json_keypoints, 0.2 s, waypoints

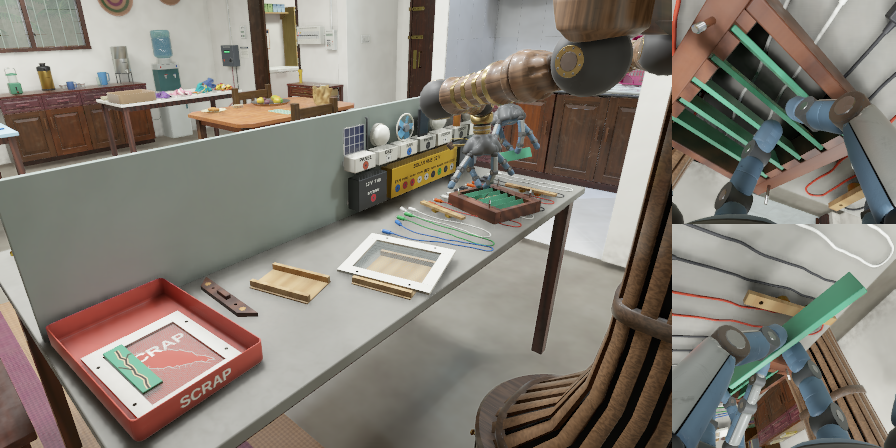R 588 -540 947, -41 15 -90, -87 21 44, 1, tips 0 -10 180, 125 0 172, 0 11 180, -128 0 171. L 566 -283 874, -14 4 -99, 96 -24 -14, 12, tips 0 16 179, 145 0 158, 0 -16 179, -146 0 158. Base. Camera -245 1143 1397, 69 -61 -39, -67 -74 -3
{"right": {"points": [637.4, -558.4, 1055.3, 597.2, -542.7, 942.8, 578.7, -538.2, 952.0], "thumb": [0.0, -9.8, 179.9], "index": [124.6, 0.1, 172.3], "middle": [-0.3, 10.9, 180.1], "ring": [-127.7, -0.1, 171.5]}, "left": {"points": [582.9, -287.1, 993.0, 581.9, -286.5, 871.9, 550.7, -278.8, 876.6], "thumb": [0.0, 16.1, 179.2], "index": [145.4, 0.1, 157.7], "middle": [0.0, -16.0, 178.8], "ring": [-145.8, -0.1, 157.5]}, "base": [0.0, 0.0, 0.000]}

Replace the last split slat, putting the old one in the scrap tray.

{"right": {"points": [637.5, -558.5, 1055.1, 596.9, -542.6, 942.9, 579.4, -538.3, 951.7], "thumb": [0.0, -3.3, 176.5], "index": [125.5, 0.1, 172.0], "middle": [-0.3, 0.9, 174.5], "ring": [-127.4, -0.1, 171.6]}, "left": {"points": [581.1, -286.0, 986.9, 580.2, -285.6, 865.8, 548.8, -277.9, 870.5], "thumb": [0.0, 15.7, 179.0], "index": [145.4, 0.1, 157.6], "middle": [0.0, -15.6, 178.7], "ring": [-146.1, -0.1, 157.3]}, "base": [0.0, -0.2, 0.000]}
